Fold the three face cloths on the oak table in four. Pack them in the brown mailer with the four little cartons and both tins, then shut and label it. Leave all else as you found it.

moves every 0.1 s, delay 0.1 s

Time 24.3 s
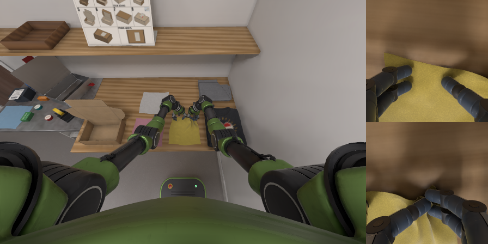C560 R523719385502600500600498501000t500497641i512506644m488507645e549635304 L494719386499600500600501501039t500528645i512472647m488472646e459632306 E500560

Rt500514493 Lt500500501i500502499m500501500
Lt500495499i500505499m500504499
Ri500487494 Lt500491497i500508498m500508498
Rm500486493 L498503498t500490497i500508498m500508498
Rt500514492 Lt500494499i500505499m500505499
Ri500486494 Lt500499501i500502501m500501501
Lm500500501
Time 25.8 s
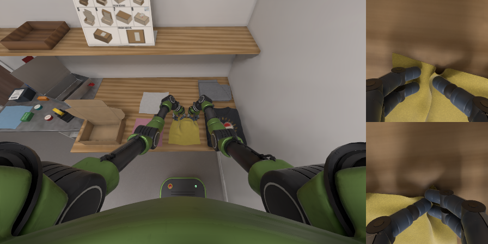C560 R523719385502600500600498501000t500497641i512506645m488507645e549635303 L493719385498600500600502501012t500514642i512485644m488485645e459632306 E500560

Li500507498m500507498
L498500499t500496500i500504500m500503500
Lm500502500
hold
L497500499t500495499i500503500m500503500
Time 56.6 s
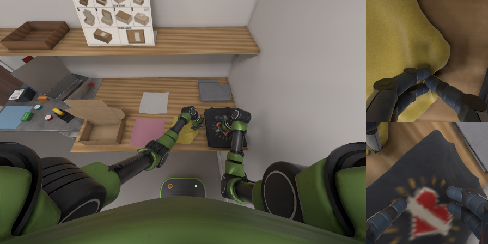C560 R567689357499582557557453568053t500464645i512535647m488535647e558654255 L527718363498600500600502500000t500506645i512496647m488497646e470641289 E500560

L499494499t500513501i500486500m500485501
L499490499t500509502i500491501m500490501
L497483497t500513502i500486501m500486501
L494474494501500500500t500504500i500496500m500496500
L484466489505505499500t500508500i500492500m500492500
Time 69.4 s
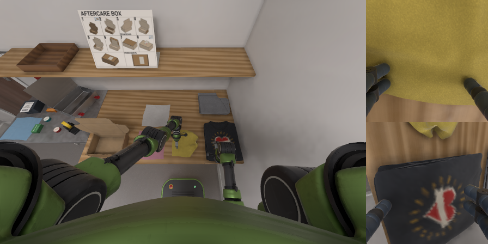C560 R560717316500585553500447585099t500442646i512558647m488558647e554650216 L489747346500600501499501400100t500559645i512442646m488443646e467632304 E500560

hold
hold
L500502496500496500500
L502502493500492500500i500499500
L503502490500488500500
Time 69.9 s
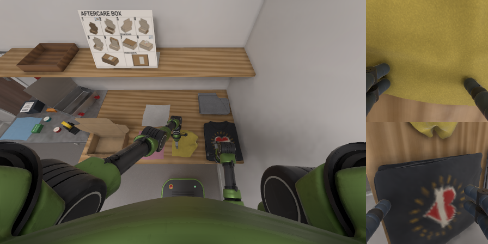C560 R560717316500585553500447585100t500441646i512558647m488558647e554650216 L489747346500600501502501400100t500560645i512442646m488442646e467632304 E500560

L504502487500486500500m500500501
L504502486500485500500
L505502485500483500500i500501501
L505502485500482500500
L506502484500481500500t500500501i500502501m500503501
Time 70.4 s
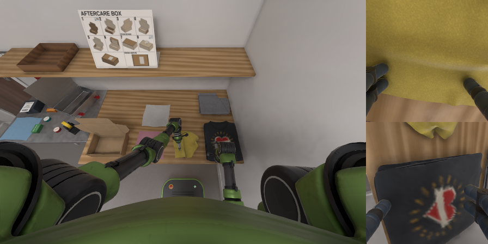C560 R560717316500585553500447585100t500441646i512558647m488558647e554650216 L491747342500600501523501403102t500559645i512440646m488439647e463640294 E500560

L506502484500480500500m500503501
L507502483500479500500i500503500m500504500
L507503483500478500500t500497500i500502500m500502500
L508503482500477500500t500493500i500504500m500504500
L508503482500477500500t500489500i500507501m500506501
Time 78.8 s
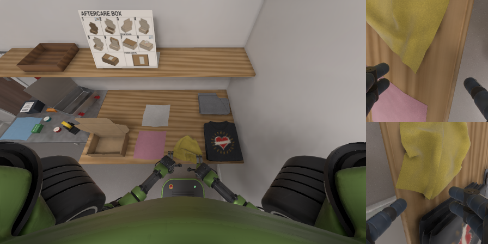C560 R529735301501573569500431573056t500464645i512537647m488537647e582647218 L478745307500581558500558419102t500560646i512441647m488441647e430651227 E500560

R484528499t500499500m500499500 L509511504t500502500
R487525499501500500500i500499500m500499500 L508509503498500500500
R491521500m500499500 L506509502
R495521500 L503513501499500500500
R498522499i500499500 L501518500
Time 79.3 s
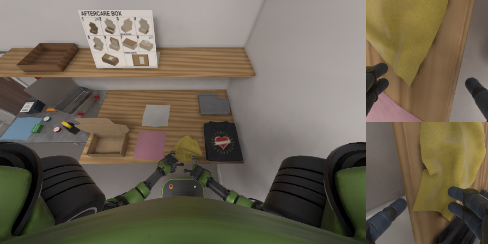C560 R523747301501572570500430572055t500464645i512536647m488536647e579650227 L482750308500583556500556417105t500562646i512440647m488440647e434653232 E500560

R499520499 L500518499
R500516499 L500515499
L500510499
R500504499
hold
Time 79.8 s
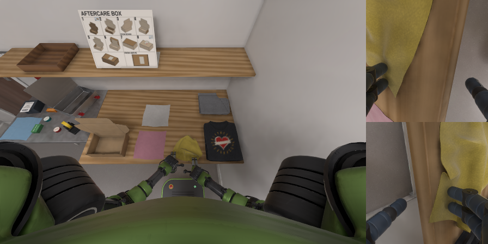C560 R523754301501572570500430572055t500464645i512536647m488536647e576651229 L482756308500583556500556417106t500562646i512439647m488439647e436654235 E500560

L500500500499500500500i500501500
Rm500499500
Rm500498500 L500500500
Rm500499500 Lt500497499i500504500m500504500
Rt500504500i500497500m500497500 L499500498t500497501i500503501m500503501
Rt500502500 L498500497t500490501i500509501m500509501
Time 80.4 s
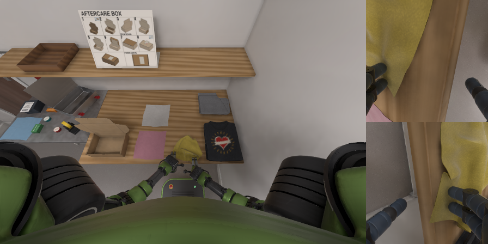C560 R523754301501572570500430572056t500464645i512536647m488536647e576651230 L482756308500583555500555417106t500562646i512439646m488439646e436654235 E500560

Rt500505499i500496499m500496499 L498500496500500500500t500496500i500506500m500506500
R501500499t500501500i500497500m500497500 L498500496501500500500i500505500m500505500
R501500498501500500500t500503500 L497500496501500500500t500498499i500505500m500505500
Rt500508499i500493499m500493499 L497500496501500500500t500497499i500506500m500506500
R500500498502500500500t500501500i500499500m500499500 L497499495501500500500t500496499i500506500
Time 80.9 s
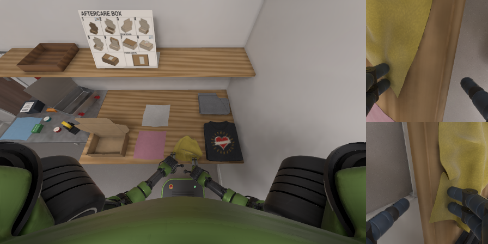C560 R523754301501571570500430571051t500467645i512535647m488535647e576651229 L481755307500583556500556417096t500555646i512442646m488443646e435653234 E500560

Rt500505499i500494499m500494499 L498499495502500500500t500495500i500507501m500506501
R501500498502500500500t500497501i500497500m500497500 L498499495502500500500t500495501i500507501m500507501
Rt500502500i500498500m500498500 L498499496502500500500t500494500
R501500498502500500500t500507499i500494499m500494499 L498499496502500500500i500506500m500505500
Rt500500501i500495500m500495500 L498499496502500500500t500496500i500509500m500509500
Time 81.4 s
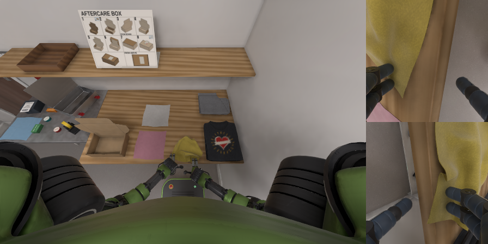C560 R524753301501569572500428569045t500471645i512533646m488533646e578651230 L480755306500581559500559419081t500547646i512449647m488449647e433653232 E500560

R500500499502500500500t500498501 L498499496503500500500t500497500i500503500m500503500
R500500499t500501500i500498500m500497500 L498499496503500500500t500489499i500508500m500508500
R500500498502500500500t500499500i500497500m500497500 L497499496503500500500t500495500i500505500m500505500
R501500498502500500500t500503500i500498500m500498500 L498499496503500500500t500495500i500509500m500509500
R501500498502500500500t500506498i500494499m500494499 L498499496503500500500t500497500i500504500m500503500
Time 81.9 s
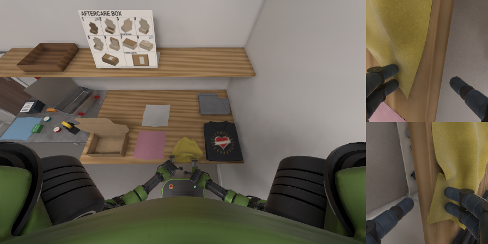C560 R524753300501567574501426567040t500474645i512531647m488531647e579651230 L479754304500578563500563422066t500538645i512456646m488456647e430652230 E500560

R501500499502500500500t500500501i500495500m500495500 L498499496504500500500t500489499i500508500m500508500
R500500499502500500500t500499500i500499500m500499500 L498499496504500499500t500497500i500505500m500505500
R501500498503500500500t500502500i500497500m500497500 L498499496504500499500t500497500i500509500m500509500
Rt500499500 L498499496504500500500t500497500i500503500m500503500
R501500498503499500500t500502500i500498500 L498499496505500500500t500489498i500507499m500507499
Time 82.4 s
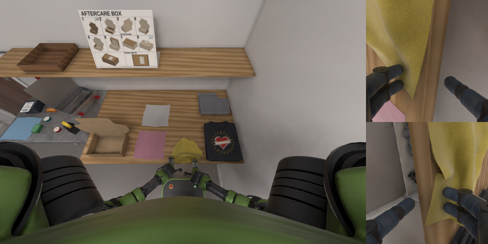C560 R524753300501565576501424565037t500475645i512529647m488529647e580651230 L479754303500575566500566425054t500533645i512461647m488462647e428651229 E500560

R500500499503500500500t500507498i500493498m500493498 L498499495505500500500t500497501i500505500m500505500
R500500499503500500500t500500501i500495500m500495500 L498499496506500500500t500498501i500509500m500509500
R500499499503500500500t500499501 L498499496507500500500t500499500i500502500m500502500
R501500498503500500500t500499500i500499500m500499500 L498499496507500500500t500490498i500507499m500507499
R501500498503500500500t500507498i500495499m500495499 L498500495508500500500t500497500i500505500m500505500
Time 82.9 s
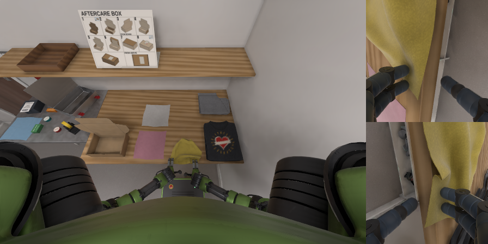C560 R524753300501561579500421561031t500478645i512526647m488526647e581650232 L478753301500569573500573431041t500527645i512469647m488469647e424651229 E500560

R500500498503500500500t500501500i500499500m500499500 L498500495508500500500t500497501i500508500m500509500
R500500499503500500500t500503499i500496499m500496499 L498500495509500500500t500499500i500502500m500503500
R500500499503500500500t500496501i500497500m500497500 L498499496509501500500t500489497i500508498m500509498
Rt500502499m500497499 L499500497507501500500t500500501i500505500m500505500
Rt500507498i500494498m500494498 Lt500502501
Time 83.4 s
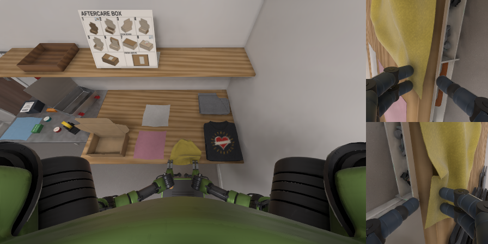C560 R524753299501557582500418557027t500480645i512524646m488524646e582650233 L477753299500558581500581442024t500517644i512476646m488476646e419650232 E500560

Rt500511497i500491498m500491498 Lt500500501i500501500m500501500
Rm500492498 Lt500503500i500503500m500503500
Rt500495502i500501501m500501501 L500500500t500502500i500503500
R501501499t500494503i500501501m500501501 Lt500502500i500504500m500504500
R501501497t500490503i500498501m500498501 L500500498t500497499i500502499m500502499
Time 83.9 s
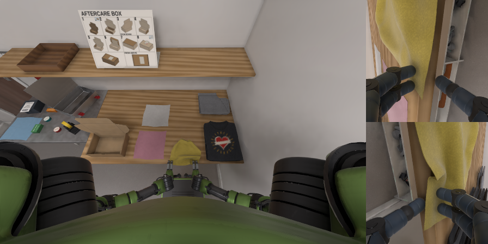C560 R524752299501556583500417556018t500486643i512522646m488522646e582650233 L477752299500556583500583444027t500521645i512477647m488477647e419650233 E500560

R500500495t500498501i500496500 L500499495t500498501i500504500m500504500
R500499495502500500500i500494500m500495500 L499499494502500500500t500497501i500505500m500506500
R500499495505500500500t500504500i500493499m500494499 L500498495505500500500t500497501m500505500
R501498495507500500500i500493499m500493499 L500498495507500500500t500495500i500506500m500506500
R500497495508500500500t500504500i500493499 L500497495507500500500t500494499i500506499m500507499
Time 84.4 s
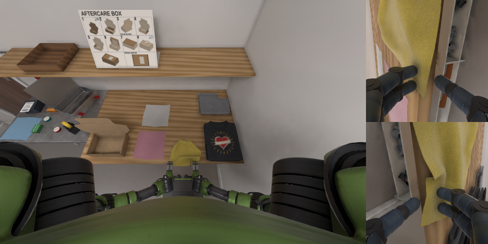C560 R524752297501554584500416554021t500483645i512521647m488521647e584650235 L477752298500554584500584446022t500518646i512479647m488479647e418650235 E500560

R500496495504500500500t500504500i500493499m500494499 L500497495t500495500i500506500m500507500
R499496496t500504501i500494500m500495500 L500496496501500500500t500495500i500506500m500507500
R499495497499500500500t500504500i500495500m500495500 L500496498499500500500t500495500i500505500m500506500
R500496499t500504500i500495500m500496500 L500495499t500495500i500506500m500507499
Rt500505500i500494500m500495500 Lt500495500i500506500m500507499
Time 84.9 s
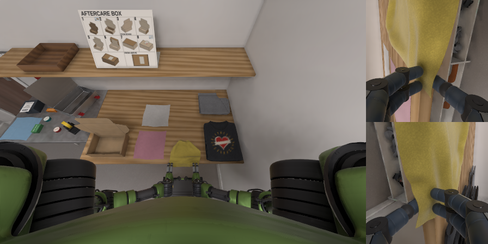C560 R524750295501550587500413550006t500489645i512512647m488513647e586650238 L477750296500550587499587450004t500510645i512488647m488489647e415649237 E500560

R500498500t500505500i500495500m500495500 Lt500495500i500506500m500506500
Rt500505500i500495500m500495500 Lt500495500i500506500m500505500
Rt500505500i500494500m500495500 Lt500495500i500506500m500506500
Rt500505500i500494500m500495500 Li500508499m500506499
Ri500493499m500494499 Lt500489495i500510496m500509496
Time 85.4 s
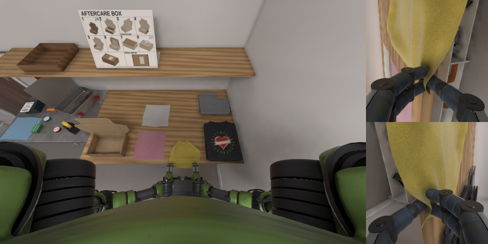C560 R524750296501550587500413550000t500494646i512507647m488508647e586650238 L477750296500550587500587450000t500506647i512493648m488494648e415649237 E500560

Rt500502499m500493499 Lt500479488i500518491m500517491
Rt500509496i500492496m500494497 Lt500472482i500523487m500522488
Rt500518491i500485493m500487494 Lt500473483
Rt500526485i500479489m500481490
R501501500t500528483i500478488m500479489 Lt500474484
hold
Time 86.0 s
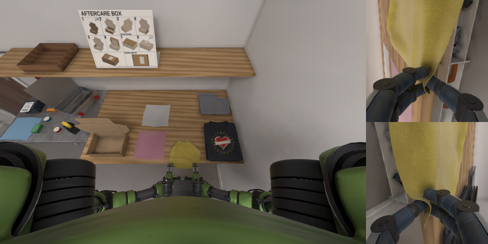C560 R524750296501550587500413550000t500495647i512504648m488506648e586650238 L477750296500550587500587450000t500504646i512494648m488498647e415649237 E500560

hold
hold
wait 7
R500491503 L500492502
R500482506 L500483505
R500473511 L500473510
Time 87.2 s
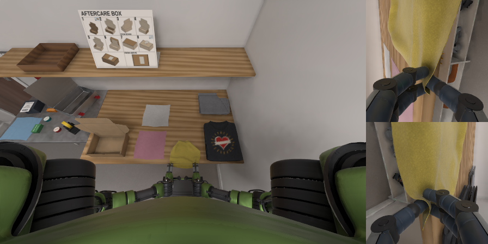C560 R524748296501550587500413550000t500495646i512503647m488506647e586650237 L477748296500550587499587450000t500504646i512494648m488498647e415649237 E500560

R500467514 L500467514
R501464518 L499464518
R502463520 L499463521
R501464522 L499464522
R502464523 L499464523
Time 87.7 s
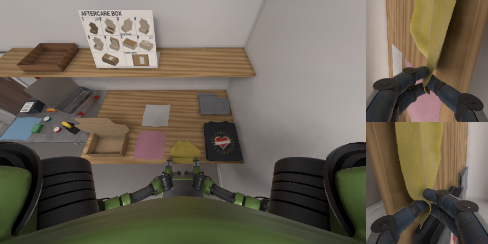C560 R525734303500551586500414551000t500495646i512503647m488506647e590647229 L477734304501551586500586449000t500504646i512494648m488498647e412647229 E500560

R501465524499500500500 L499464524500500500500
R501465524 L499464524498500500500
R501465524498500500500 L500464525497499500500
R502464525497500500500 L500465525497499500500
R502464526497501500500 L499465526497500500500
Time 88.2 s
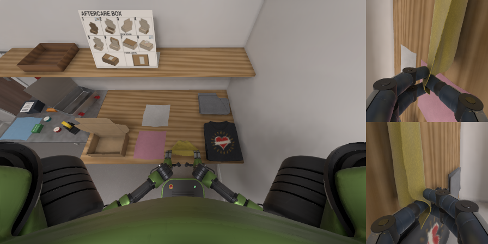C560 R525719314500552585500415552000t500495646i512503647m488506647e586646221 L477718314500553585500585447000t500504646i512494648m488498647e416646220 E500560

R501465527497501500500 L499465526497500500500
R501466527497501500500 L499466527497500500500
R501468528497500499500 L500467528497500500500
R501470529497500500500 L499470529497499501500
R501472530497500500500 L500472530497499501500
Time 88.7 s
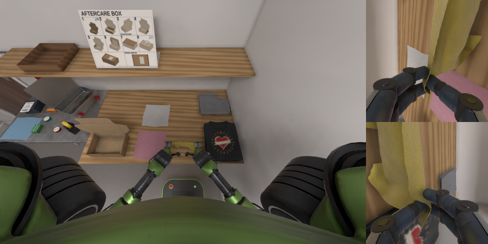C560 R526704326500557582500418557000t500495646i512503647m488506647e576649219 L476703326501557582500582443000t500504646i512494648m488498647e426648219 E500560

R501473531496501500500 L500474531497499500500
R501475532496501499500 L500475532496500500500
R500476533496500499500 L499476533496500500500
R500477535497500500500 L499477535497500500500
R500478536497500500500 L500478536497500500500
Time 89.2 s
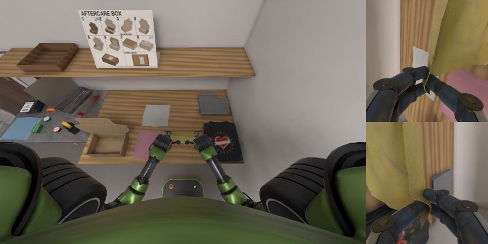C560 R526692341500562579500421562000t500495646i512503647m488506647e564653231 L476692341501562578500578438000t500504646i512494648m488498647e438653231 E500560

R501480537497500500500 L500479537497500500500
R501481538496501500500 L500481539496500501500
R501483538496501500500 L499483538496499501500
R500485533497500500500 L500486533497499500500
R500489526498500500500 L500489525498500500500
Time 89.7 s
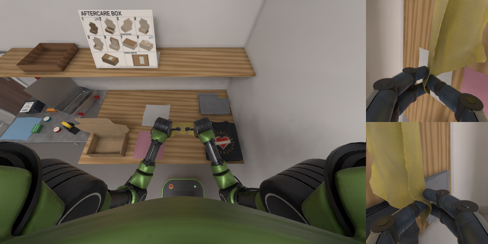C560 R526685356500566575501425566000t500495646i512503647m488506647e557655245 L476685356500566575500575434000t500504646i512494648m488498647e445655245 E500560

R500493514 L500493514
hold
hold
hold
hold
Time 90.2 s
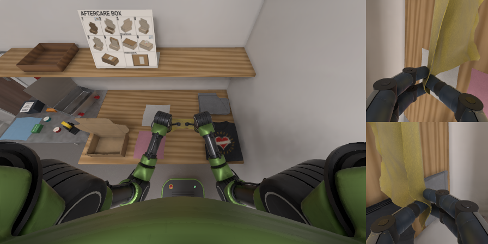C560 R526683361500567575501425567000t500495646i512503647m488506647e554655253 L476682361500567574500574433000t500504646i512494648m488498647e448655253 E500560

R501500500
hold
hold
hold
hold
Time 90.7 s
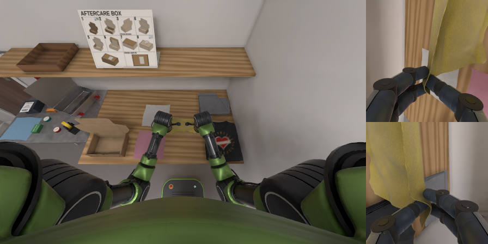C560 R526683361500567575501425567000t500495646i512503647m488506647e554655252 L476682361500567574500574433000t500504646i512494648m488498647e448655253 E500560

hold
R500499491501500499500 L500499491501500500500
R501498483502500499500 L500499483502500500500
R501498473504500500500 L500498473504500500500
R502498467505500500500 L500497467505500500500
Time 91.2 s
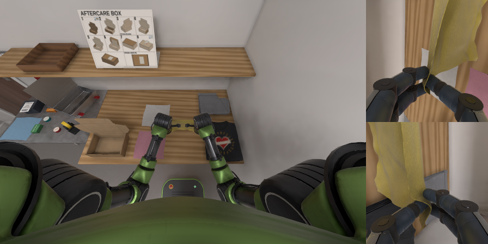C560 R526682356501565576500424565000t500495646i512503647m488506648e556655247 L477682356500565576500576435000t500504646i512494648m488498647e446655247 E500560

R502498463506500500500 L500498463506500500500
R502499462506500500500 L500499462506500500500
R501499462506500500500 L500499462506500500500
R501500463505500500500 L500500463505500500500
R500501463 L500501463
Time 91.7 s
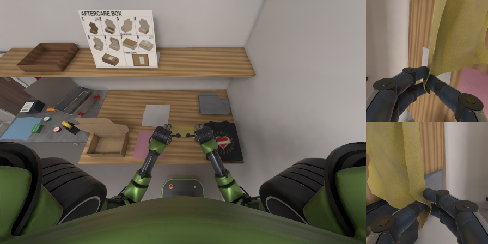C560 R526682343500559581500419559000t500495646i512503647m488506648e562654234 L477682343501559580500580441000t500504646i512494648m488498647e440654235 E500560

R500503463502500500500 L500503463502500500500
R500505463 L499505463
R501507464 L499507464
R501507470 L499507470
R501507476 L499507476
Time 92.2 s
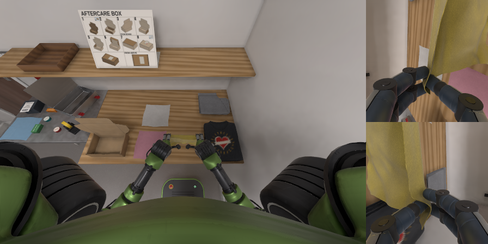C560 R527684326501557582500418557000t500495646i512503647m488506648e574649220 L477684326500557582500582443000t500504646i512494648m488498647e428649221 E500560

R500509486 L500509486
R500512494 L500512494
R500516504 L500516504
R500518511 L500518511
R500521518 L500521518
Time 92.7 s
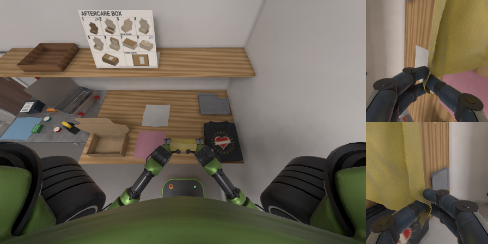C560 R526689324501557582500418557000t500495646i512503647m488506648e576648219 L477689324500557582500582443000t500504646i512494648m488498647e426649220 E500560

R501523522 L499523522
R501525526 L500524526
R501526529 L500525529
R500526531 L500526531
R500527532 L499527532
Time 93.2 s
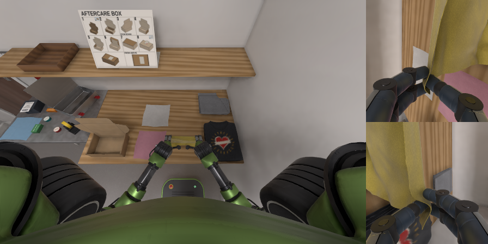C560 R527699334501557582500418557000t500495646i512503647m488506648e570651223 L477699334501557582500582443000t500504646i512494648m488498647e432651224 E500560

R500527532 L499528532
R500528533 L500528533
R501527533 L500527533
R501527532 L500526532
R501525531 L499525531
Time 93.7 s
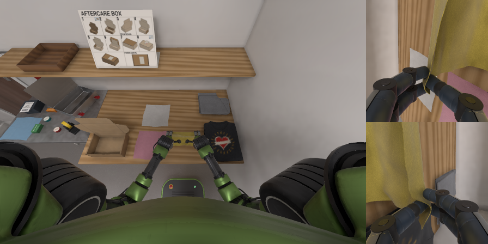C560 R527712349500557582500418557000t500495646i512503647m488506648e561654235 L477712350501557582500582443000t500504646i512494648m488498647e441654236 E500560

R500522528 L500522528
R500518523 L499518523
R500514516 L500513516
R501508509 L499508509
hold
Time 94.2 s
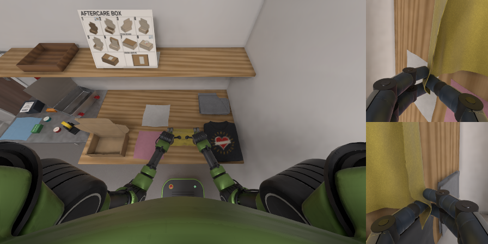C560 R527720358500557582500418557000t500495646i512503647m488506648e557655243 L477719358501557582500582443000t500504646i512494648m488498647e445655244 E500560

hold
hold
hold
hold
hold
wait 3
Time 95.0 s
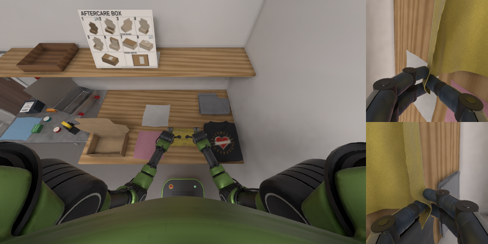C560 R527720359500557582500418557000t500495646i512503647m488506648e557655245 L477720359501557582500582443000t500504646i512494648m488498647e445655245 E500560

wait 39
R501505498499500500500 L500505498499500500500
R501511497498500500500 L501511495498500500500
R502516494496500500500 L501516491497500500500
R502518490495500500500 L501518488495499500500
R502520486495500500500 L501520484494499500500
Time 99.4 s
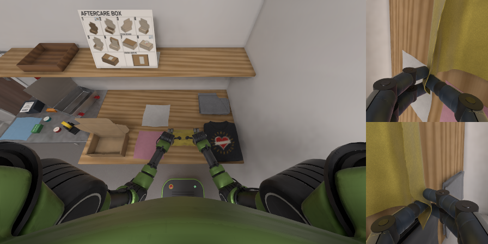C560 R527724358500560580500420560000t500495646i512503647m488506648e557655245 L477724357501560580500580440000t500504646i512494648m488498647e445655245 E500560

R502521483494500500500 L502521482494500500500
R502522481493500500500 L502522479493500500500
R502522480492500500500 L501522478492500500500
R502523480492500500500 L501523478491500500500
R502522481491500500500 L501522479491500500500
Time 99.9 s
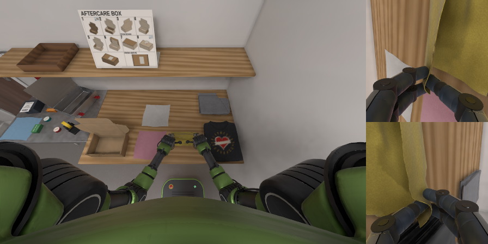C560 R528734350500567574500426567000t500495646i512503647m488506648e557655245 L478734349500567574500574433000t500504646i512494648m488498647e445655245 E500560

R502521483492500500500 L501521481492500500500
R502518485493500500500 L501518482493500500500
R502515487494500500500 L501515485494500500500
R502512490494500500500 L501512487494500500500
R501507494 L501507492
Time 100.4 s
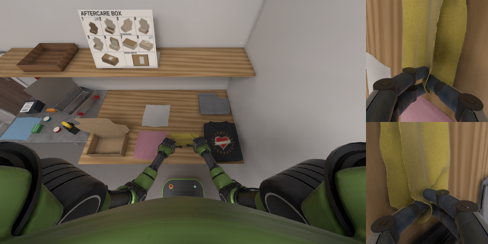C560 R528743343500575566500434575000t500495646i512503647m488506648e556655246 L479743341500575566500566425000t500504646i512494648m488498647e445655246 E500560

hold
L500501499
hold
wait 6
R501499501t500525484i500480489 L500498500t500475485m500519490
R501498502t500519489i500486492m500485492 L500497502t500482490i500516492m500513493
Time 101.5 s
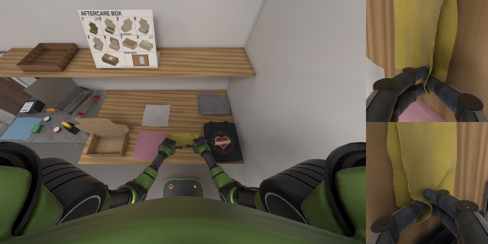C560 R528744343500577564500436577000t500495646i512503647m488506648e556655246 L479744340500577564500564423000t500504646i512494648m488498647e446655246 E500560

R501497503t500500496i500502497m500500497 L500497503t500500497i500500497m500497498
R500497503t500498499i500503499m500500499 L500497503t500503500i500500499m500496500
R500497503t500488500i500512500m500509500 L500497502t500512500i500490499m500487500
R500497501t500492501i500508501m500506501 L500496501t500508501i500495500m500492501
R500495494t500486500i500514500m500512500 L500495495t500513500i500488500m500487500
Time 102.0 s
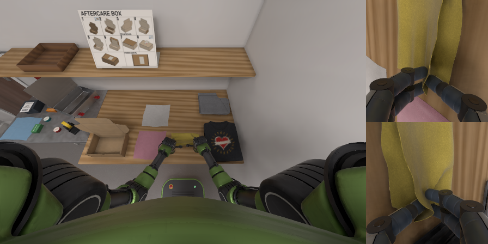C560 R529743344500577564500436577000t500492645i512507646m488508646e556655247 L479743341500577564500564423000t500508645i512492647m488493646e446655247 E500560

R500494486t500497500i500504500m500503500 L500495487t500503500i500497500m500496500
R500494476t500492500i500508500m500508500 L500494477t500508500i500491500m500492500
R500491471t500497500i500504500m500505500 L500491471t500503500i500496500m500497500
R500475473t500494500i500506500m500507500 L500475472t500506500i500493500m500494500
R499459479500500500500 L500460479t500504500
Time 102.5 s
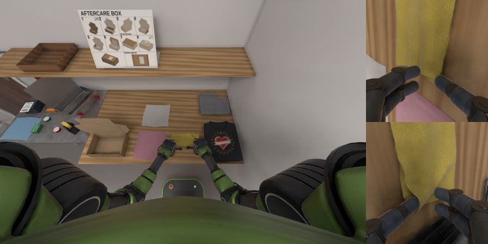C560 R529741337500577564500436577023t500479645i512519647m488519647e558655240 L479740335500577564500564423022t500520646i512481647m488481646e443655241 E500560

R499464488 L500464488
R500480495m500501500 L499480495
L500493499
hold
hold
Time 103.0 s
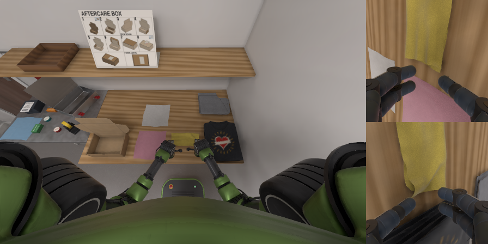C560 R529729333500577564500436577030t500476645i512523647m488523647e562654234 L479729330500577564500564423030t500524646i512477647m488477646e439654235 E500560

R503498499 L503500501498497499500
R506496498 L506500503496493499500t500498500i500501500
R510494498 L510499506494488498500t500499500m500501500
R513493498 L513499508492485497500m500501500
R514492499 L514499509491483496500i500501500
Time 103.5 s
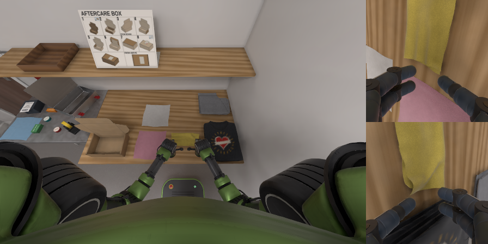C560 R530728333500577564500436577030t500476645i512523647m488523647e562654233 L480729332497579561506561421028t500523646i512477647m488477646e441654238 E500560

R514492499 L515499510490482496500t500499500
R514492498 L516499509490482496500i500501500m500501500
R515493497 L517499509491482496500m500499500
R515493497 L518500509491483496500i500501500m500501500
R515493497 L518500509491483496500t500499500m500499500
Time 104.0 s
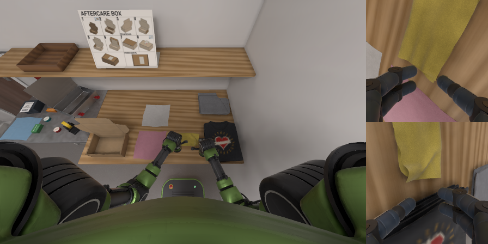C560 R537725332500577564500436577030t500476645i512523647m488523647e561653229 L487730335487587547531549418027t500522646i512478647m488478646e447655249 E500560

R514493497 L518500509490483496500t500496499i500503500m500503500
R514494497 L518500509490482496500t500499500i500502500m500502500
R514494497 L519500510491482495500t500497499i500502499
R515494496 L520500509491482495500t500500501i500501500m500501500
R515494496 L520500509492483495500m500501500
